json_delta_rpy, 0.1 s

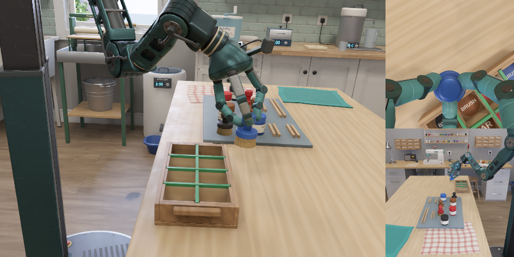R 353 -495 1026, 28 -37 -89, -96 -17 -23, 22, tips 0 -20 152, 17 10 152, -17 10 152. Base. Camera 35 -1094 1251, 30 89 -35, 95 -30 4

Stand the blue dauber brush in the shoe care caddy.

{"arm": {"position": {"x": -16.8, "y": -16.8, "z": -0.8}, "rotation": {"roll": -0.4, "pitch": -0.3, "yaw": -1.8}, "grip": 0.05}}
